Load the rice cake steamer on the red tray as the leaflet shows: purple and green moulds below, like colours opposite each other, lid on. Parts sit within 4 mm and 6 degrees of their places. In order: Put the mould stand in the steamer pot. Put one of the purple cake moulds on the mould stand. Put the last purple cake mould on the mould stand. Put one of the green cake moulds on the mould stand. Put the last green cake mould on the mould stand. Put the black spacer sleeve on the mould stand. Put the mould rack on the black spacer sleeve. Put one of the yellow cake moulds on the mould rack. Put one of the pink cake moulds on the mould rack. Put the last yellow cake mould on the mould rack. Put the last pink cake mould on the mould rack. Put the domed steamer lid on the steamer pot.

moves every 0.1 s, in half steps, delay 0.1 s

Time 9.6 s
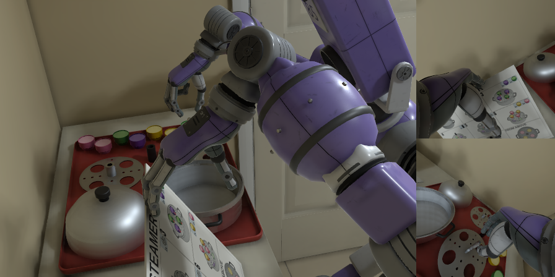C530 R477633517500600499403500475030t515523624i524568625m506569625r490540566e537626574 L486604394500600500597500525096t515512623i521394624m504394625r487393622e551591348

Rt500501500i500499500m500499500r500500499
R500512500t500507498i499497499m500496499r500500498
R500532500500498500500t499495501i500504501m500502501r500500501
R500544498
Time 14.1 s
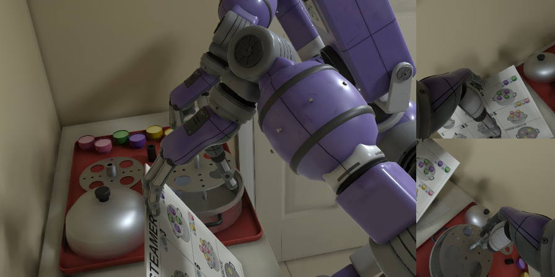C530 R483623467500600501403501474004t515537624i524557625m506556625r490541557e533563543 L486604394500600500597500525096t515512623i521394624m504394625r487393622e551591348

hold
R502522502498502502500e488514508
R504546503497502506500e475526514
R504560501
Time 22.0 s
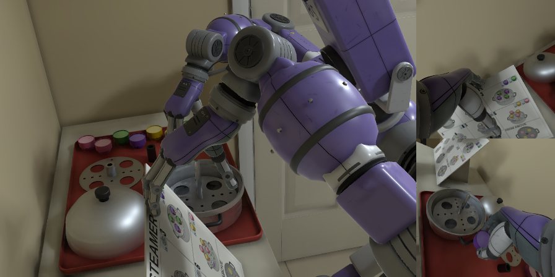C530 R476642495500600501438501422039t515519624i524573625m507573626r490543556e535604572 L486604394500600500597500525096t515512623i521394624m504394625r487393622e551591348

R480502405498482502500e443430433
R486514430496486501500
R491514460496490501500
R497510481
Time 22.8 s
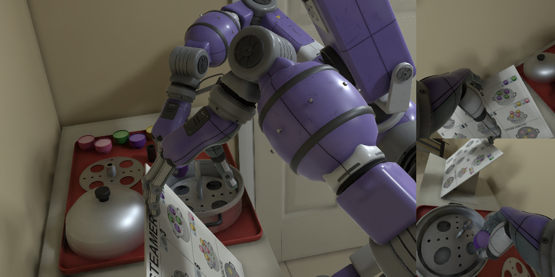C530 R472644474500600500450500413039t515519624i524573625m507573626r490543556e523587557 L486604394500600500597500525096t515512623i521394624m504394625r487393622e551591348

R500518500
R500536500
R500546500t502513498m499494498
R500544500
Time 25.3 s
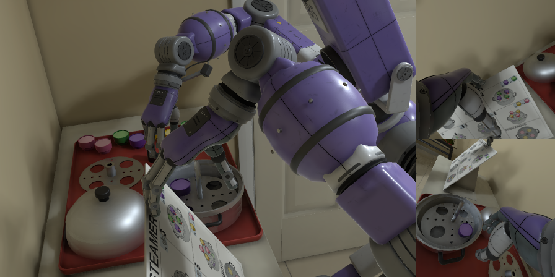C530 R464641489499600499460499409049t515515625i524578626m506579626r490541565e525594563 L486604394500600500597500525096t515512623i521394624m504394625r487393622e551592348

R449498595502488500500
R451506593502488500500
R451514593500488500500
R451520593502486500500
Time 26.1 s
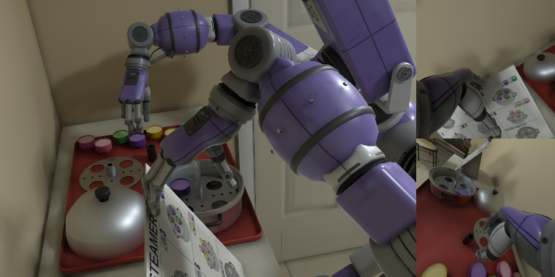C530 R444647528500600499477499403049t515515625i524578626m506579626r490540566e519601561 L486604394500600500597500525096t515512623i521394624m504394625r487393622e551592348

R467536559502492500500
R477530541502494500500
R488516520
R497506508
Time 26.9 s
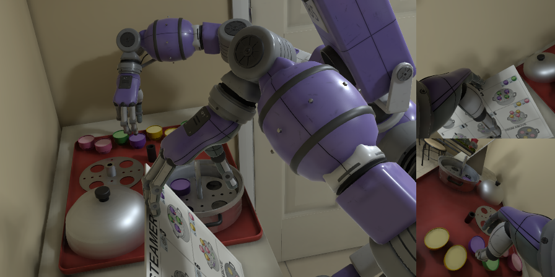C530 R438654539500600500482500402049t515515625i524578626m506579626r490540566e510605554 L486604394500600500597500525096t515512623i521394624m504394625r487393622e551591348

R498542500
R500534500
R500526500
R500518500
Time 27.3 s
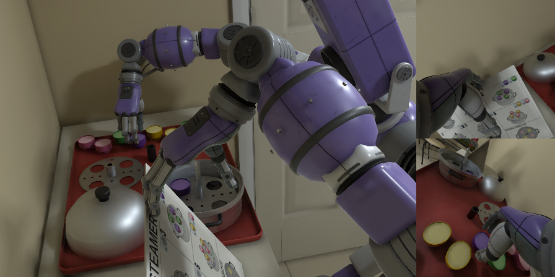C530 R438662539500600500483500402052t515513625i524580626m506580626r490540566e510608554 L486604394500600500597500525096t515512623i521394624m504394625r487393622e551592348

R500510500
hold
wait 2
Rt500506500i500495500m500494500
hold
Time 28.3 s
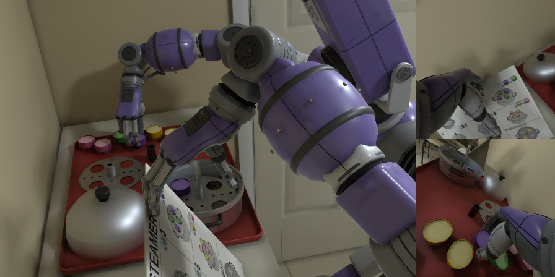C530 R438664539500600500482500402041t515518625i524574626m506574626r490540566e510609555 L486604394500600500597500525096t515512623i521394624m504394625r487393622e551592348

Rt500507498i499498499m500497498r500500499
Rt501513498i499497499m500495498r500500497
Rt501514498i500495499m500494498
Rt500512498r500500497
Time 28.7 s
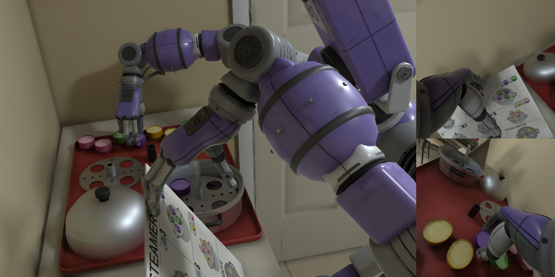C530 R438664539500600500482500402040t515518624i524573625m506573625r490540565e510609555 L486604394500600500597500525096t515512623i521394624m504394625r487393622e551592348

R500486500i499494499r500500497
R500464500
R500436500r500500497
R498412500
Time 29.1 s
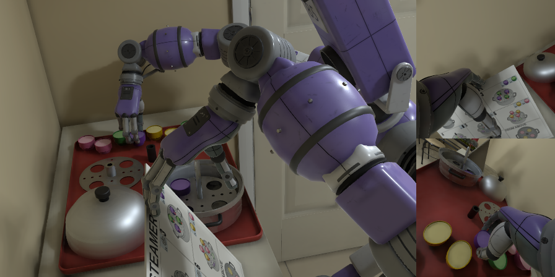C530 R438660539500600500482500402039t515519624i524573625m506573625r490540561e510608554 L486604394500600500597500525096t515512623i521394624m504394625r487393622e551592348

R500398498r500501497
R503392496500504500500
R512394490500508500500
R524398482500510500500r500501499
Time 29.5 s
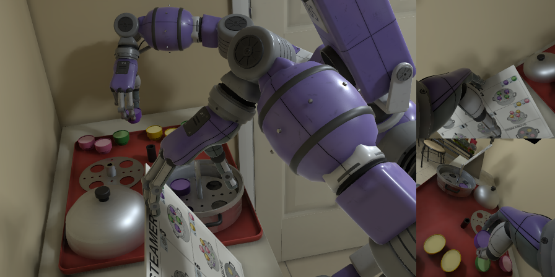C530 R438640539500600500482500402039t515519624i524573625m506573625r490541558e510600552 L486604394500600500597500525096t515512623i521394624m504394625r487393622e551591348

R538404468500510500500
R550414458500512500500
R562428450500512500500r500501499
R569440441500512500500
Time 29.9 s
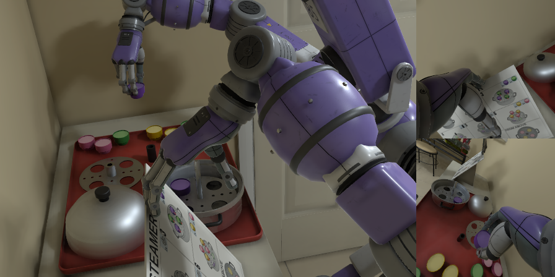C530 R445621533499600501474500403039t515519624i524573625m506573625r490542557e518592556 L486604394500600500597500525096t515512623i521394624m504394625r487393622e551592348

R573452434500512500500
R571462429498512498500
R570472425498512498500
R571480421498512500500
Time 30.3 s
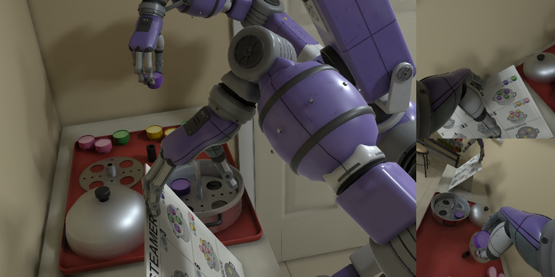C530 R459610519499600501465501406039t515519624i524573625m506573625r490543556e529591563 L486604394500600500597500525096t515512623i521394624m504394625r487393622e551592348

R570488417498512500500
R564496414498512498500
R559504409498510498500
R555514406498510500500
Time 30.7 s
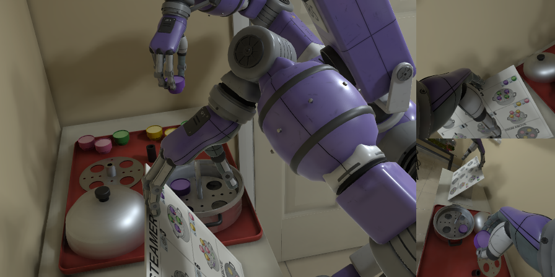C530 R474607502499600501457501410039t515519624i524573625m506573625r490543556e534590566 L486604394500600500597500525096t515512623i521394624m504394625r487393622e551592348

R551522405498512500500
R545532406498512500500
R539542407498512498500
R536552409498512498500
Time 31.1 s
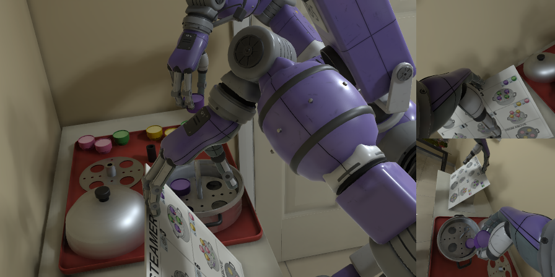C530 R484611483499600501450500414039t515519624i524573625m506573625r490543556e535584563 L486604394500600500597500525096t515512623i521394624m504394625r487393622e551591348

R531564416498512500500
R527576426498512500500
R521586441498512500500e489454449
R514592454500512500500e485458449
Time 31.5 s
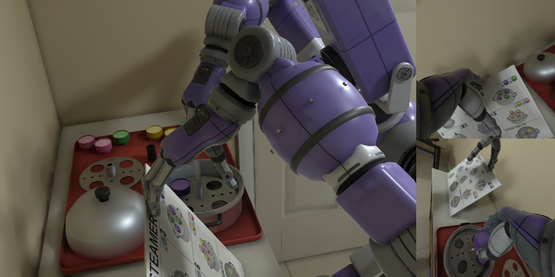C530 R491624465500600501442501418039t515519624i524573625m506573625r490543556e532574554 L486604394500600500597500525096t515512623i521394624m504394625r487393622e551591348

R509586471500510500500e479474456
R503572484498508500500e472496475
R499548494e475508490
Re486508498
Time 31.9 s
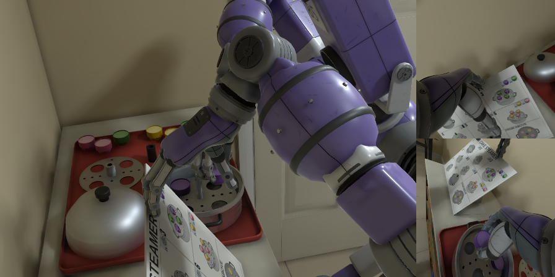C530 R494641458500600501437501423039t515519624i524573625m506573625r490543556e528569546 L486604394500600500597500525096t515512623i521394624m504394625r487393622e551591348

R500506500
hold
hold
R500518500
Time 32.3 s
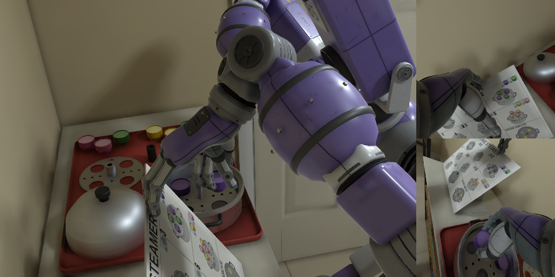C530 R494644458500600500436500423039t515519624i524573625m506573625r490543556e527570545 L486604394500600500597500525096t515512623i521394624m504394625r487393622e551591348

R502536500e480514497
R502546500e467528500
R500544500e468528498
R498540500
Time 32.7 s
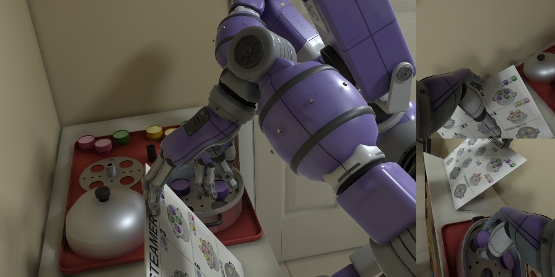C530 R494651458500600500436500423039t515519624i524573625m506573625r490543556e523572545 L486604394500600500597500525096t515512623i521394624m504394625r487393622e551591348

R500534500
R500524500
R500516500
R500508500
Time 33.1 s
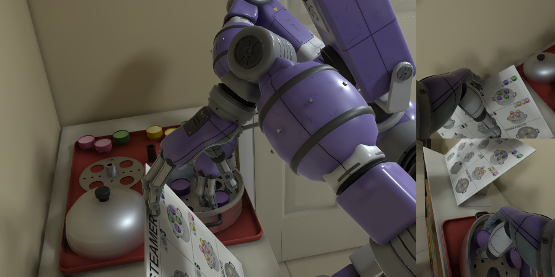C530 R494658458500600500436500423039t515519624i524573625m506573625r490543556e518576544 L486604394500600500597500525096t515512623i521394624m504394625r487393622e551591348

hold
hold
R500502500t500506500i500497500m500497500
R500504500t499500500i500499500m500499500
Rt500499500i500501500m500501500
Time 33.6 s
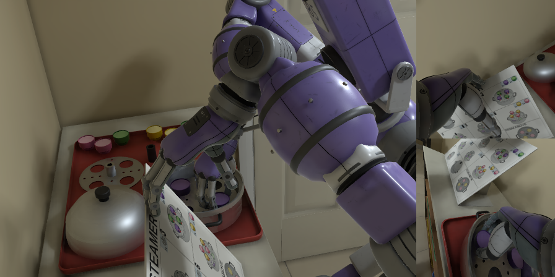C530 R494658458500600500436500423040t515518624i524573625m506573626r490543556e518576544 L486604394500600500597500525096t515512623i521394624m504394625r487393622e551591348

Rt500499500i500502500m500502500
Rt500499500i500503500m500503500
R500496500t500498500i500503500m500503500
R500476500
R500450500500502500500i500502500m500502500r500499504
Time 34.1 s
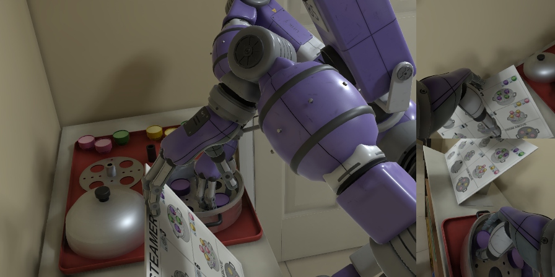C530 R494658458500600500436500423045t515516624i524576625m506576626r490543556e518576544 L486604394500600500597500525096t515512623i521394624m504394625r487393622e551591348

R500422502500506500500r500499505
R499406506500510500500r500499505
R494398523500518500500r500499505
R490408545500524500500r500499505
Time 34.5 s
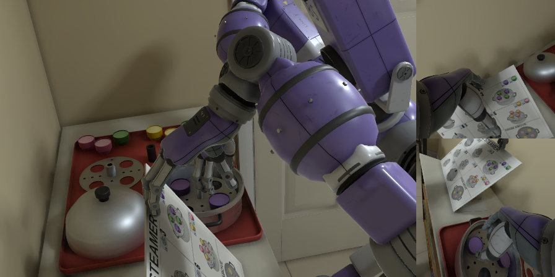C530 R493644459500600500433500426048t515515624i524578625m506578626r490542561e526571546 L486604394500600500597500525096t515512623i521394624m504394625r487393622e551591348

R485428573500526500500r500499504
R480454592500526500500e542552570
R477478606502528498500e536570573
R475496609502528498500
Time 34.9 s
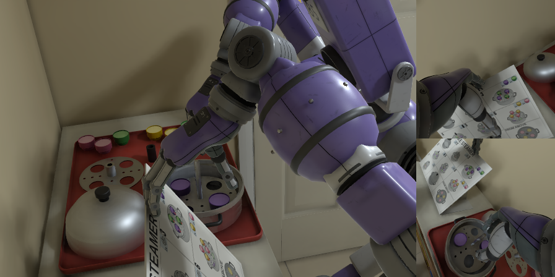C530 R491628472500600499421499439049t515515624i524578625m506578626r490540566e537576558 L486604394500600500597500525096t515512623i521394624m504394625r487393622e551591348

R475508609502528500500
R475516609502528500500
R474524611502530500500
R475530607502530500500
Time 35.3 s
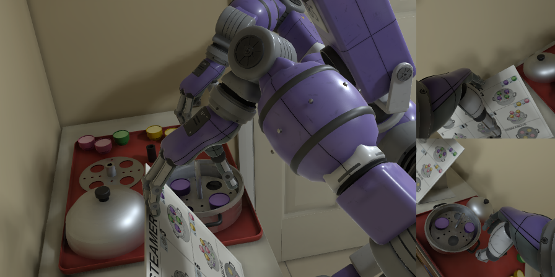C530 R486629495500600499411500455049t515515624i524578625m506578626r490540566e542596572 L486604394500600500597500525096t515512623i521394624m504394625r487393622e551592348

R475534605504530501500
R476538603504528499500e477660490
R475542605502528498500e493636481
R477546606502530498500e521596487
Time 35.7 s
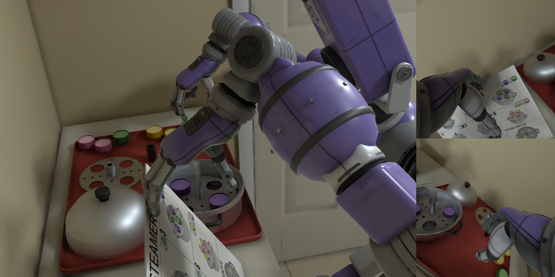C530 R481635516500600499404499474049t515515624i524578625m506578626r490540566e539630574 L486604394500600500597500525096t515512623i521394624m504394625r487393622e551591348

R478548602504530499500e537562496
R478548602504530501500e541550497
R479550598504530501500e543538499
R480548590502528498500e538528501
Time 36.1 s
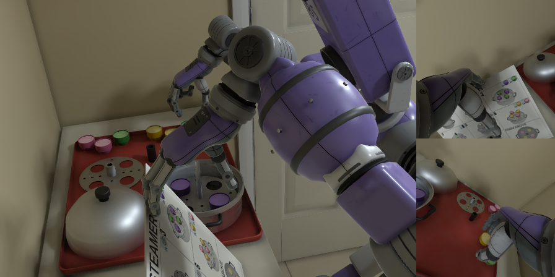C530 R477644537500600499400500493049t515515624i524578625m506578626r490540566e544647572 L486604394500600500597500525096t515512623i521394624m504394625r487393622e551591348

R486542571502522500500e529524497
R489534551504516501500
R493522527504510501500
hold
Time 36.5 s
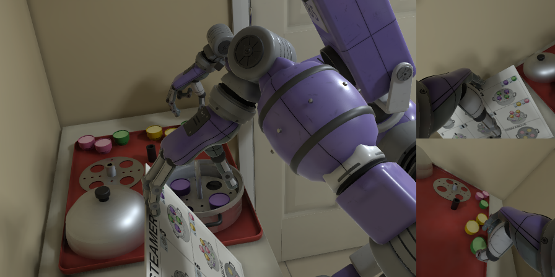C530 R474653552500600499400500509049t515515624i524578625m506578626r490540566e551653572 L486604394500600500597500525096t515512623i521394624m504394625r487393622e551592348

R500502502
hold
R500500502
R501500506 B499500502
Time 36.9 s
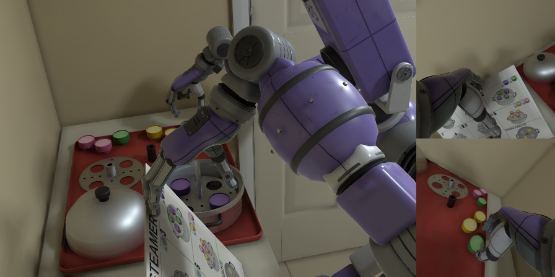C530 R473654553500600500401500511049t515515624i524578625m506578626r490540566e551653572 L486604394500600500597500525096t515512623i521394624m504394625r487393622e551591348

R504500513500502500500 B498501506
R507500519500504500500 B497501510
R510500524500506500500 B496501514
R512500531500508500500 B494502517
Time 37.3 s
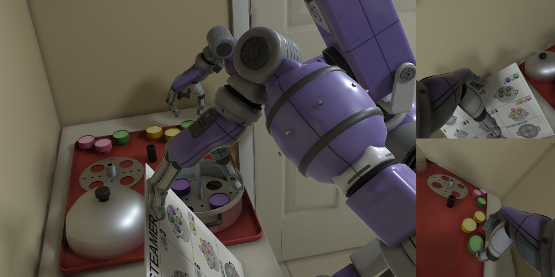C530 R473654554500600500401500510049t515515624i524578625m506578626r490540566e551654571 L488604392500600500596500527096t515512623i521394624m504394625r487393622e553591347

R513500537500508500500 B494502519
R514498540500508500500 B493502521
R513500540500508500500 B493502522
R513500538500510500500 B493503522
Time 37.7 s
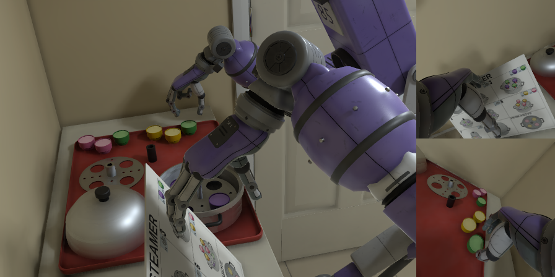C530 R473654554500600500401500510049t515515624i524578625m506578626r490540566e550656567 L495604385500600500594500533096t515512623i521394624m504394625r487393622e562592344

R513500537500510500500 B493503521
R511500534501508498500 B494502519
R510502530502506499500 B495501516
R507500523502504501500 B496501512
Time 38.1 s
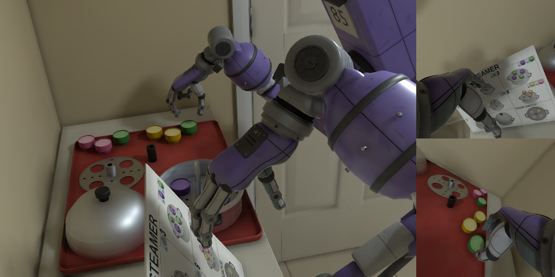C530 R474654554500600500401500511049t515515624i524578625m506578626r490540566e549658563 L503604379500600500592500538096t515512623i521394624m504394625r487393622e573592342

R504500514 B497501508
R502498507500502500500 B499501504
hold
hold
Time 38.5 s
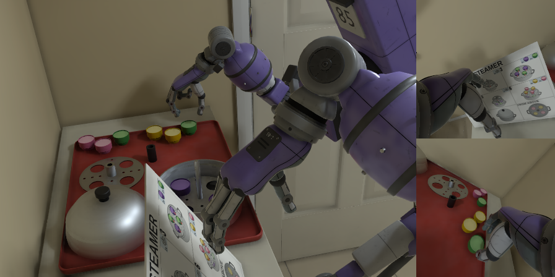C530 R474654553500600500401500511049t515515624i524578625m506578626r490540566e548658561 L506604377500600500592500540096t515512623i521394624m504394625r487393622e577592341

hold
hold
R498518499t500499500i500502500m500502500e516502503
R498536499e528506505
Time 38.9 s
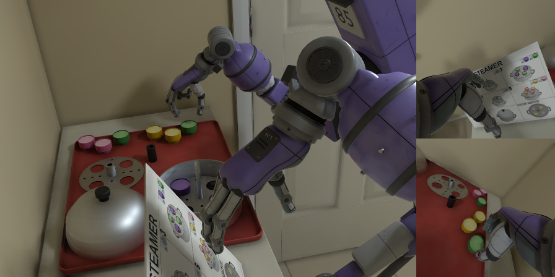C530 R473654553500600500401500511049t515515624i524578625m506578626r490540566e548658561 L505604377500600500592500540096t515512623i521394624m504394625r487393622e577591341

R500542500e529512502
R500536500t500499500
R500526500
R500518500
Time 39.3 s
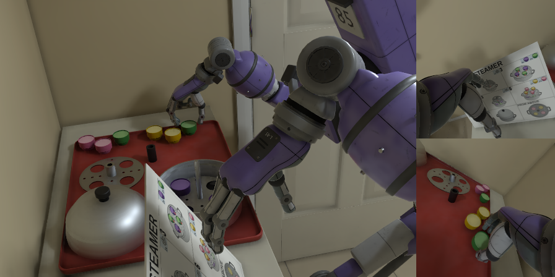C530 R473662553500600500401500511051t515514624i524580625m506580626r490540566e553660562 L505604377500600500592500540096t515512623i521394624m504394625r487393622e577591341

R500510500
hold
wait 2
Rt500505500i500495500m500495500
hold
